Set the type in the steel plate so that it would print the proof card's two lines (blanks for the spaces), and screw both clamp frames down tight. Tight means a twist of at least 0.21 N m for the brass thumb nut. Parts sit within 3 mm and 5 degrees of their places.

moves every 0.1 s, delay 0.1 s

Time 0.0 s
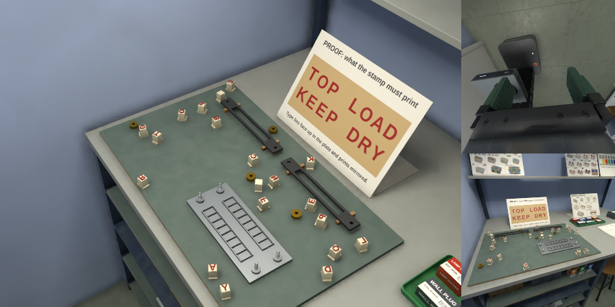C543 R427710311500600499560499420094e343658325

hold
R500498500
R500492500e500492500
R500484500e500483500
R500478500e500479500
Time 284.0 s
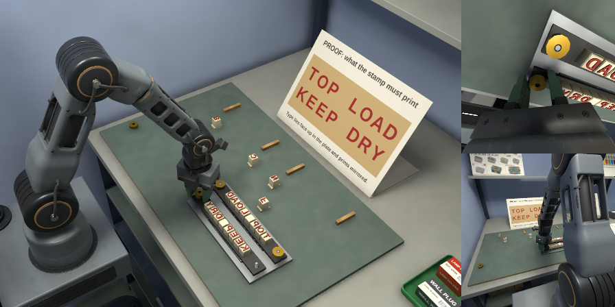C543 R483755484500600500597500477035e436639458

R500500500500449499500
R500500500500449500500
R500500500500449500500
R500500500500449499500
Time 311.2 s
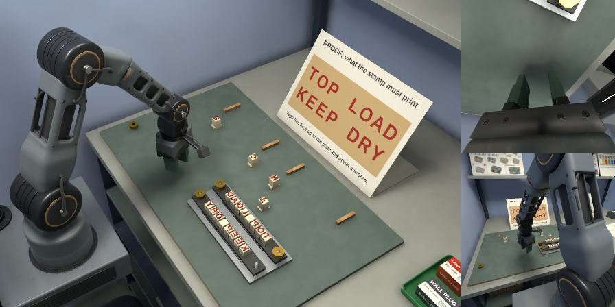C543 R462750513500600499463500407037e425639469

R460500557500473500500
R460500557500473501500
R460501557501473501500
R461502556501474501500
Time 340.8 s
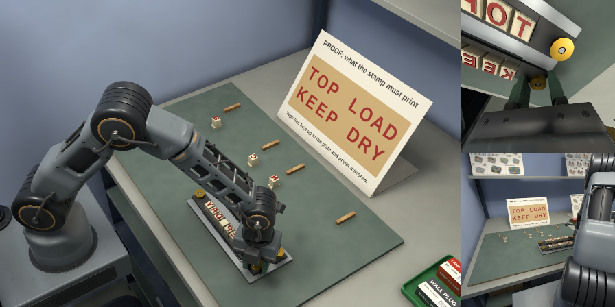C543 R517756428500600500599500485035e454648435

R500500500500449499500
R500500500500449499500
R500500500499449500500
R500500500499452500480
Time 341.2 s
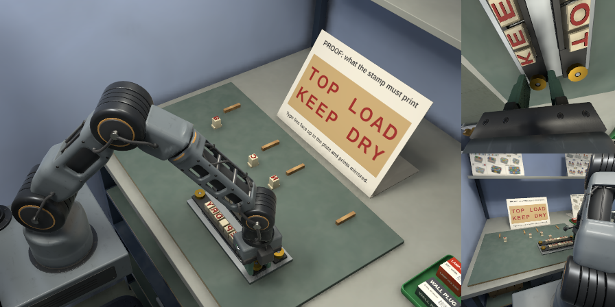C543 R517756428500600500580500560035e454648435

R500500500500471500500
R500500500500490500500
hold
hold
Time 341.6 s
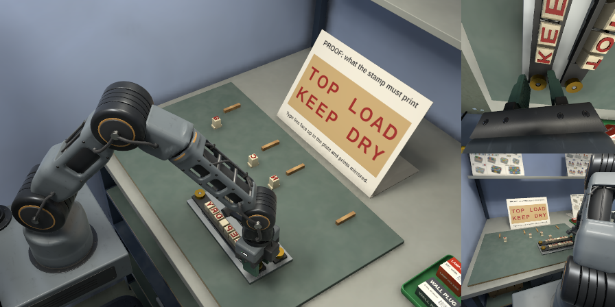C543 R517756428500600500562500579026e454648435

hold
R500500500500504500500
R500500500501522500500
R500500500501541500500
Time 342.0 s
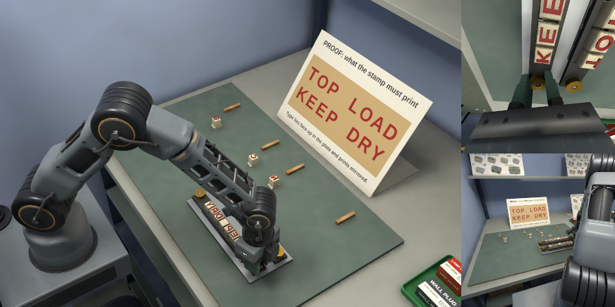C543 R517756428500600500573500569026e454648435

R500500500500550500500
R500499500500551500500
R500499500500551500500
R500499500500552500500
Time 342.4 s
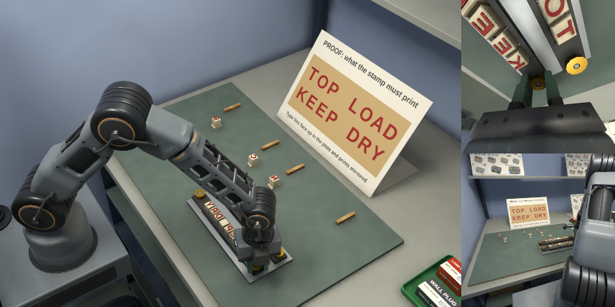C543 R517756428500600500600500499026e454648435

R500499500501551500500
R500499500501551501500
R500499500501551501500
R500499500500551501500
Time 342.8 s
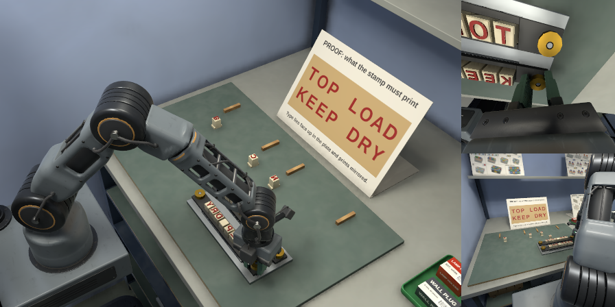C543 R517756428500600500570500428026e454648435

R500499500500551501500
R500499500501552500500
R500499500501552500500
R500499500501551501500
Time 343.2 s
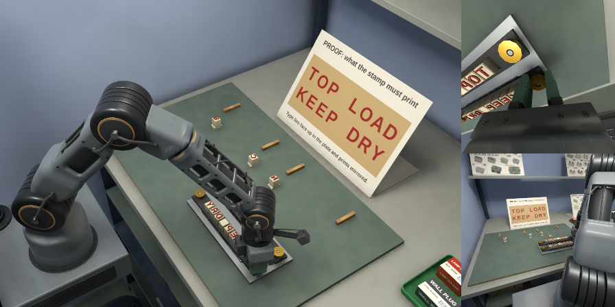C543 R517756428501600500498500400026e454648435

R500499500501551501500
R500499500501551500500
R500499500501551500500
R500499500501552500500
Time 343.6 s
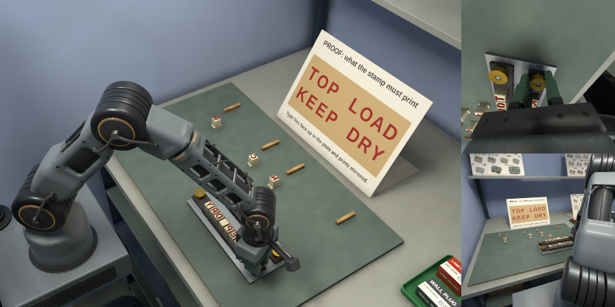C543 R517756428500600500429500430026e454648435

R500499500501551500500
R500499500501551500500
R500499500501551501500
R500499500500551501500
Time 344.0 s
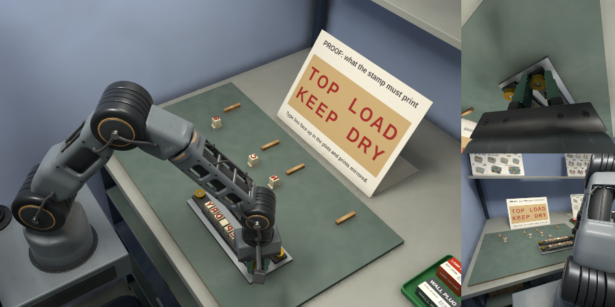C543 R517756428500600500400500501026e454648435

R500499500500551500500
R500499500500551500500
R500499500500552501500
R500499500501551501500
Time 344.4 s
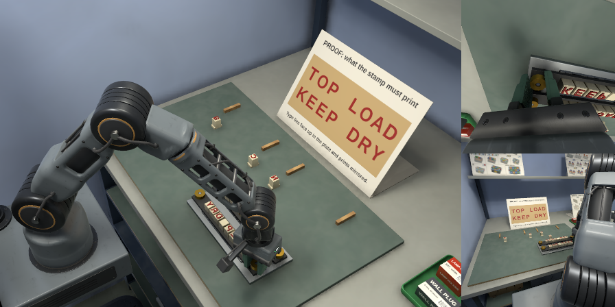C543 R517756428500600500430500572026e454648435

R500499500501551500500
R500499500500548500500
R500499500500530500500
hold
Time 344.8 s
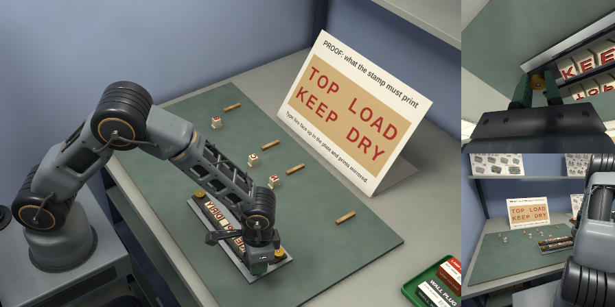C543 R517756428501600500487500599026e454648435

hold
hold
R500499500500500500510
R500499500501500500509
hold
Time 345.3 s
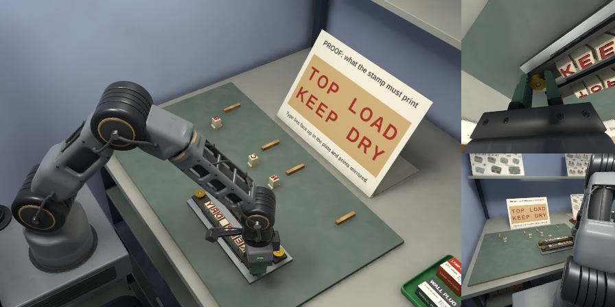C543 R517756428501600500489500599031e454648435

R499499500
R499500500499488500500
R500500500499467500500
R500500500500454500500
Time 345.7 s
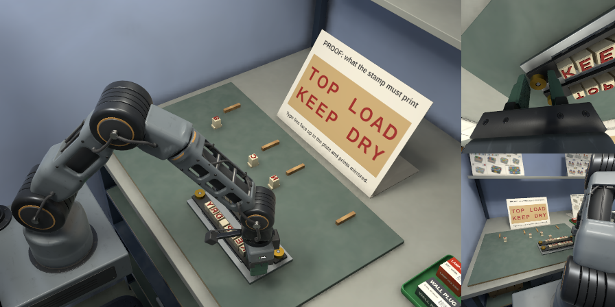C543 R517755428500600500466500594035e454648435

R500501500500450500500
R500501500500449500500
R500500500500449500500
R500500500500449499500
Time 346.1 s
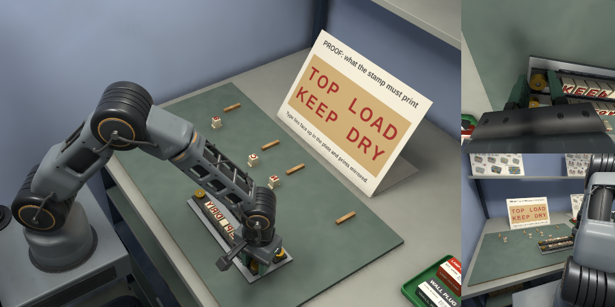C543 R517756428500600500410500543035e454648435

R500500500500448499500
R500500500500448500500
R500500500500449500500
R500500500500449499500
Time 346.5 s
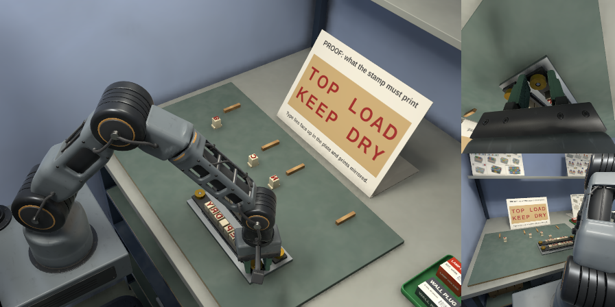C543 R517756428500600501406500466035e454648435

R500500500500449499500
R500500500499449500500
R500500500499449500500
R500500500500449499500
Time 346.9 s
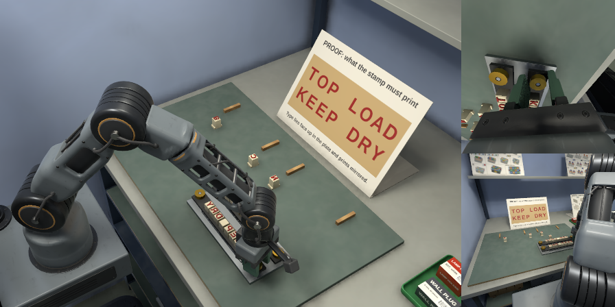C543 R517756428500600500457500410035e454648435

R500500500500449499500
R500500500500449500500
R500500500500448500500
R500500500500448500500
